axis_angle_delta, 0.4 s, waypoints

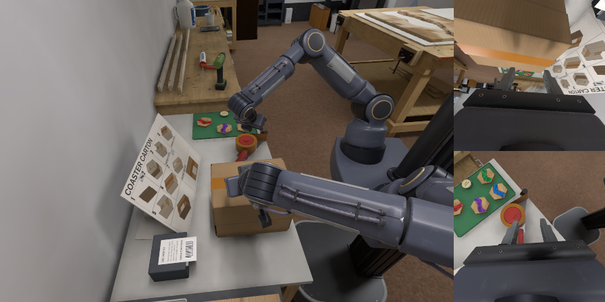R 492 -184 1030, -26 -56 -78, -91 42 0, 45. L 540 162 1086, 21 -62 -76, 94 33 0, 60. Base. Camera 530 576 1591, 8 -73 -68, -100 -9 -3

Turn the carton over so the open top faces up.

right position: -1.7 2.3 6.3; rotation: 0.95 -0.04 0.30 21.0
left position: -3.7 4.9 -2.0; rotation: -0.42 -0.09 -0.90 4.6; gripper: 6.5
base: 0.0 0.0 0.0
